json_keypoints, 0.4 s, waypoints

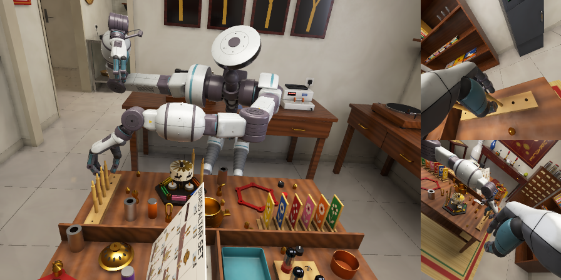R 422 -477 1154, 0 0 -100, 94 34 0, 24, tips 21 35 153, 30 80 155, 6 81 154. L 750 -386 870, 0 0 -100, -48 88 0, 24, tips 21 -35 153, 30 -80 155, 6 -80 154. Base. Camera 1547 155 1475, -88 -15 -44, -21 97 8
{"right": {"points": [421.9, -476.6, 1274.4, 401.0, -484.2, 1154.4, 442.8, -469.2, 1154.4], "thumb": [21.1, 35.3, 153.2], "index": [30.3, 79.7, 154.6], "middle": [6.2, 80.5, 154.0]}, "left": {"points": [750.2, -386.0, 989.8, 739.6, -366.3, 869.8, 761.1, -405.2, 869.7], "thumb": [21.3, -35.5, 152.9], "index": [30.4, -80.1, 154.6], "middle": [5.5, -80.4, 154.3]}, "base": [0.0, 0.0, 0.000]}

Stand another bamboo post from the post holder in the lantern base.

{"right": {"points": [422.4, -476.4, 1273.9, 401.5, -484.0, 1153.9, 443.3, -469.0, 1153.9], "thumb": [21.8, 34.8, 152.9], "index": [30.2, 79.5, 154.4], "middle": [6.2, 80.7, 154.1]}, "left": {"points": [750.4, -386.0, 989.8, 742.4, -371.2, 869.8, 758.6, -400.4, 869.8], "thumb": [21.5, -41.9, 152.9], "index": [30.4, -74.2, 153.5], "middle": [5.5, -73.9, 152.1]}}
